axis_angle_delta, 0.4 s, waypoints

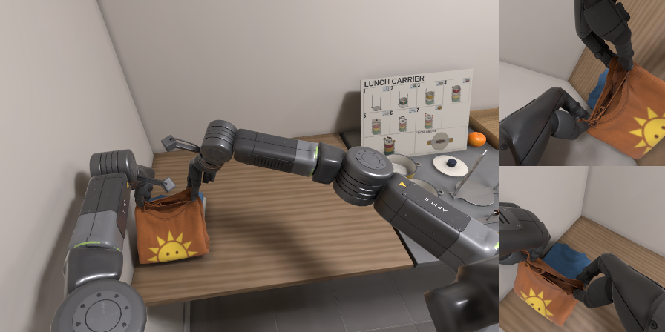R 662 85 184, -12 42 -90, 92 -30 -27, 2, tips 15 34 125, 24 50 125, 8 50 127, -10 43 56, -22 42 51. L 719 205 186, 10 28 -95, -76 64 11, 0, tips 14 -38 125, 24 -49 125, 4 -50 125, -10 -43 56, -22 -42 51. Base. Camera 147 221 764, 61 -38 -69, -56 -83 -4

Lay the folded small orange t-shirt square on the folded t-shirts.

right position: 1.3 -0.6 -0.6; rotation: -0.03 1.00 0.05 0.8; gripper: 0.0; thumb: 0.1 1.4 -0.4; index: -0.2 -0.6 -0.2; middle: -0.2 -0.9 -0.4; ring: -0.1 -0.1 0.1; little: 0.1 -0.2 0.2
left position: 1.3 -0.6 -0.8; rotation: 0.79 0.61 0.07 0.5; thumb: 0.3 -2.2 -0.9; index: -0.4 1.0 -0.4; middle: 0.1 0.9 -0.5; ring: 0.0 0.0 0.0; little: 0.0 0.0 0.0
base: 0.1 0.0 0.0
